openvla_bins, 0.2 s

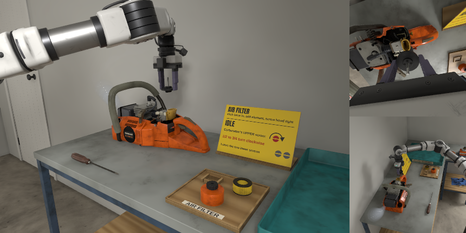R -25 -118 969, 4 97 24, 78 12 -62, 56. Base. Camera 364, -4 -97 -24

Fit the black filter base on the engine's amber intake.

130 140 135 128 128 128 104 128 128 128
